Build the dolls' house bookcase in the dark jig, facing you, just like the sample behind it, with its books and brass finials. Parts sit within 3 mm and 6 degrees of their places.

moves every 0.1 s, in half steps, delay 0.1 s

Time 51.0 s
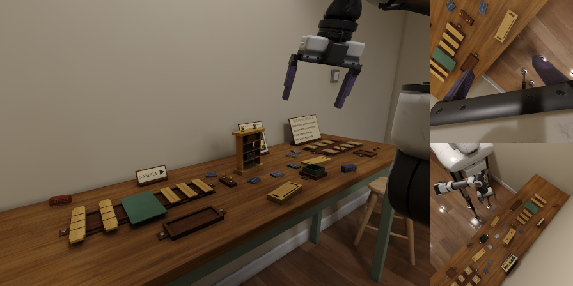C515 R555511372484597520598518495110e641493331

hold
B499498501
B495492505
B490484511
B485475517
B481468521
B478463525
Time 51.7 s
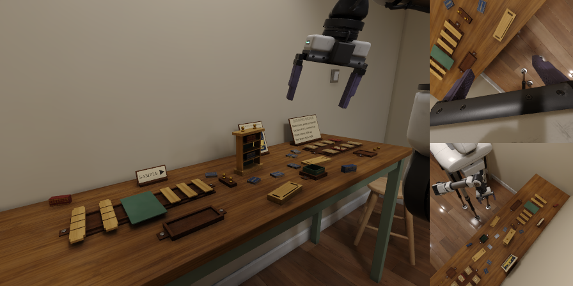C515 R558511370483597520598518497110e645493331

B476460527
B475458529
B475457528
B476459527
B478463524
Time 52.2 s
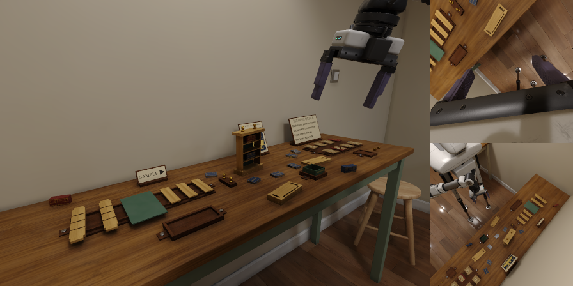C515 R569511364481597518598518506110e660493333

B481469521
B486476517
B490484512
B495492506
hold
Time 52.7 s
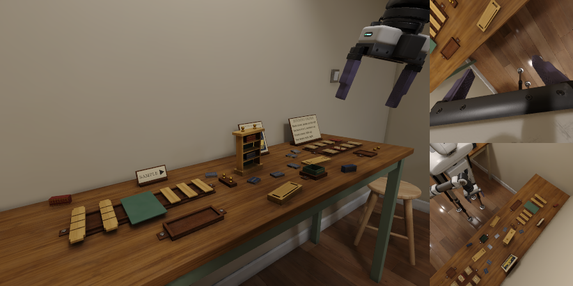C515 R578511360480597517597518513110e670493336

hold
hold
hold
hold
R504490536510500497500
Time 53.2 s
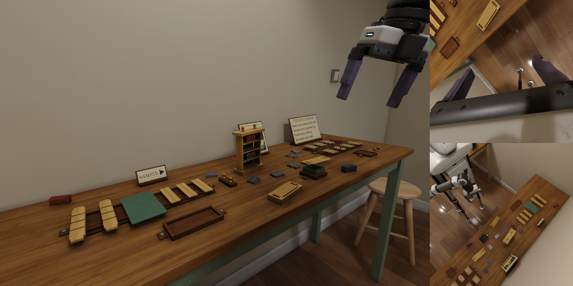C515 R578511360480597517597518513110e671493336

R507482573520502497460
R510480603528502495460
R510486613532502495460
R510492622534502495500
R512502621536504494500
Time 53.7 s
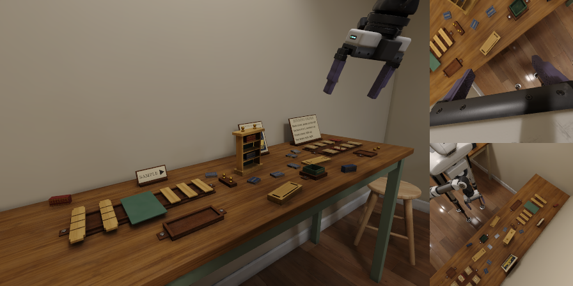C515 R580508381483592535598512515102e669492338

R511522615536506494468
R510544605538506494500
R509568587538504494500
R507584571536504496500
R504584553531504498500
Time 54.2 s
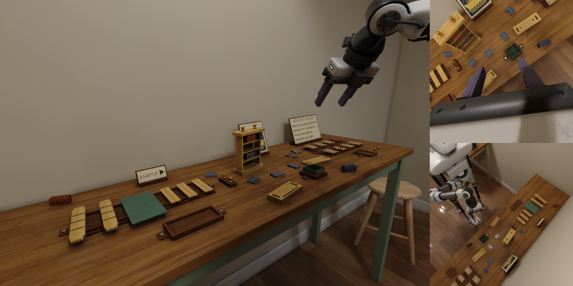C515 R583517407490578561599503513062e669495340

R503572541524504498500
R502544522516502498500
hold
R502502499
hold
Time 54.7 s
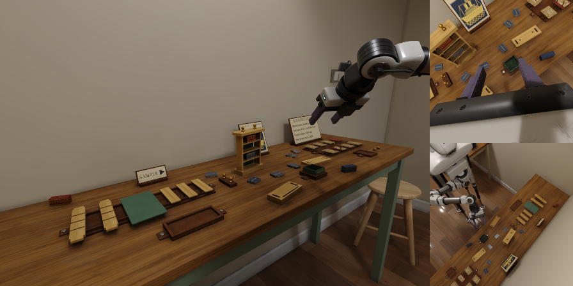C515 R583529414492569572599500511062e672502340

hold
R481490491498514501500
R462484481496526501500
R448490475496534499500e424466571
R447506473496538499500e416484579
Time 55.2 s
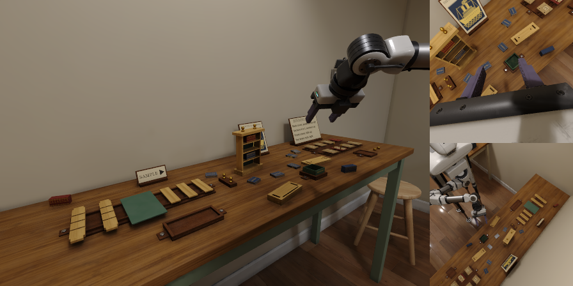C515 R579527411500570572600500500062e667497344

R449528474496540501500
R454542475496540501500
R458556474494540502500
R458564474494540502500
R458570474494540502500e404490545
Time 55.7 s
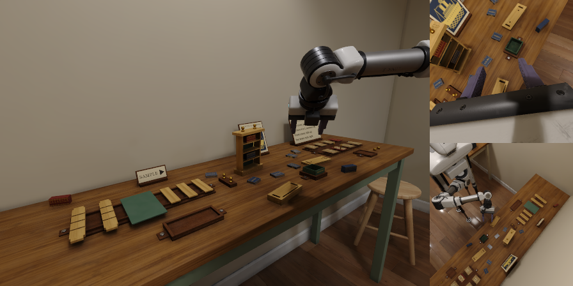C515 R567536405523573565594500466062e646493361

R458570474496540501500
R460568474496540501500
R460570474495540504500
R462572475495536504500e422528532
R465574478497532503500e430522523
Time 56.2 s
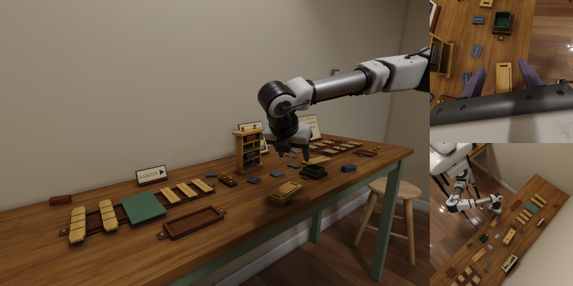C515 R556554399542576550577500436062e623496372

R475570486499522502500e445504511
R488562493499512502500e466502505
R497538497
R499516498
hold
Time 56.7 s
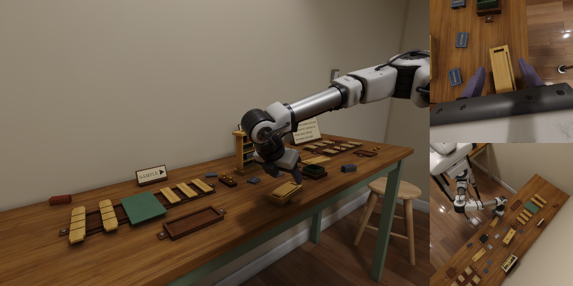C515 R552568396547577543567500426062e611498375

hold
hold
R499524502
R498548507
R499554504
R499540502
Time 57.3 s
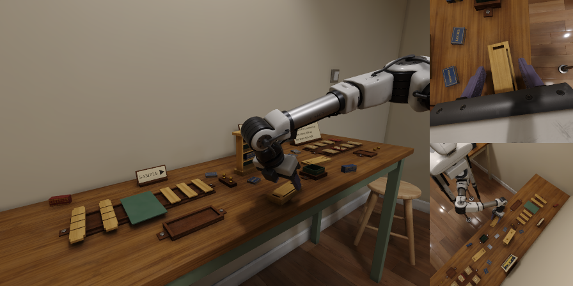C515 R552574397547577543567500426062e610501376

R500522500
hold
hold
R500500500500500500460
R500500500500500500460
R500500500500500500460
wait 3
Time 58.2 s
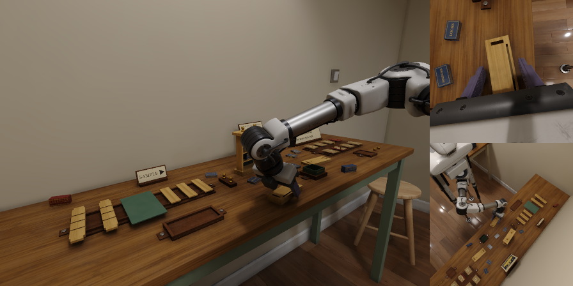C515 R552578397547577543567500426062e609504377

hold
R500500500500500500460
R500500500500500500490
R500500500500500500490
R500500500500500500490
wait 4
R500486500
R498474501500498500500
R490472501500486500500
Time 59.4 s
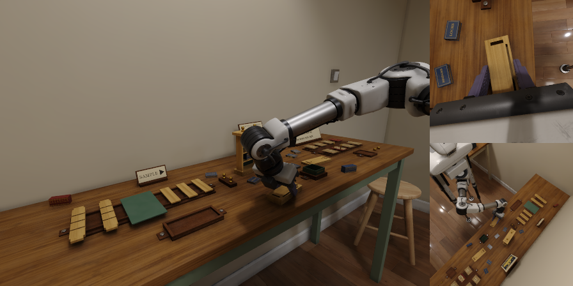C515 R552577397547577543568500426044e610503377

R480480501500472500500
R471486502500462500500
R468488503500460500500
R465488501500458500500
R465486501500458500500
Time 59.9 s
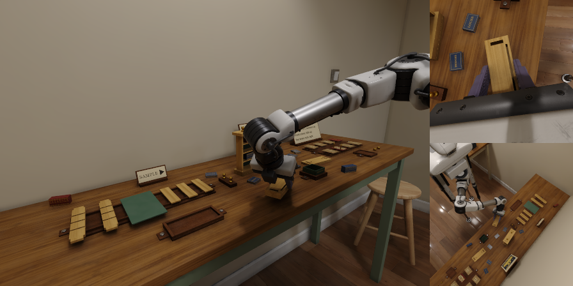C515 R547572397536577553583500444044e611499376

R466488499501458502500
R466490499501458502500e523510500
R466492499500458500500e524528506
R465492499500458500500e524524504
R465494499500460500500
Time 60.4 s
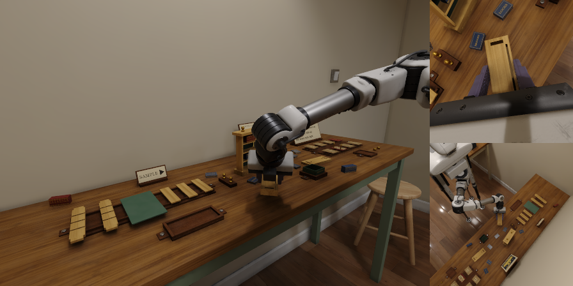C515 R538569397514577562597500477044e615500375

R464494497500458500500
R464496495500458500500
R464496495501458502500
R464498495501458502500
R464498497500458500500
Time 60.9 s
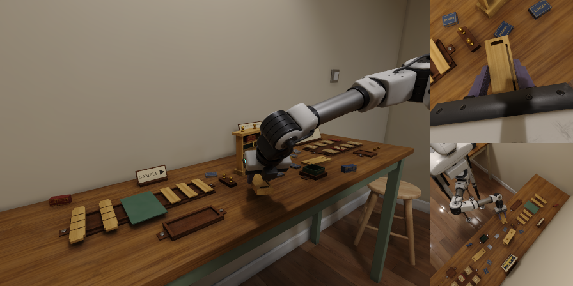C515 R529568396492577564599500513044e620501374

R464498495500458500500
R463498494500458500500
R465498493501458502500
R465498493499458502500
R465498493498460501500
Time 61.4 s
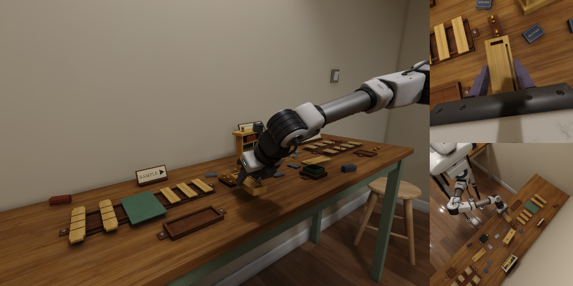C515 R520568395469576557588500548044e625503374

R465496493500460500500
R465496493500458500500e510502497
R467498492500458500500e508500498
R467498492500458500500
R466498491501458502500
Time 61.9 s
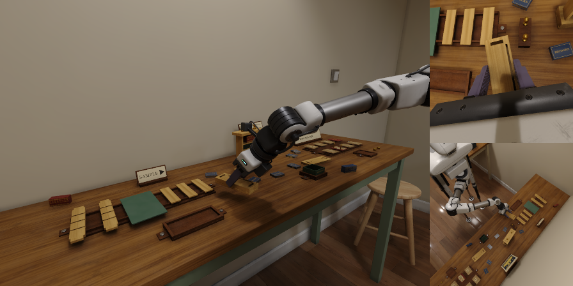C515 R511567394452577542565500576044e628504373

R466498491501458502500
R468498490500458500500
R468498490500458500500
R468498490500458500500
R468498490500458500500
